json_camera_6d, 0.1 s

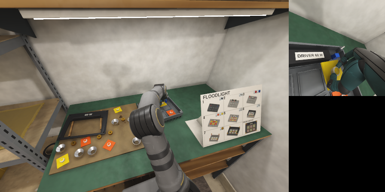R 129 54 807, 0 79 62, 52 -52 67, 8, tips 15 24 90, 15 52 92, 5 38 53. Base. Camera 619, 0 -79 -62
{"arm": {"position": [0.129, 0.054, 0.807], "rotation": [-0.852, -0.322, 0.413, 0.523, -0.524, 0.672], "gripper": 0.008, "thumb": [0.015, 0.024, 0.090], "index": [0.015, 0.052, 0.092], "middle": [0.005, 0.038, 0.053]}, "base": [0.000, 0.000, 0.000]}

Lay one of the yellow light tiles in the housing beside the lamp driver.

{"arm": {"position": [0.167, 0.059, 0.825], "rotation": [-0.834, -0.339, 0.435, 0.552, -0.512, 0.658], "gripper": 0.000, "thumb": [0.015, 0.029, 0.089], "index": [0.016, 0.045, 0.088], "middle": [0.005, 0.038, 0.052]}, "base": [0.000, 0.000, 0.000]}
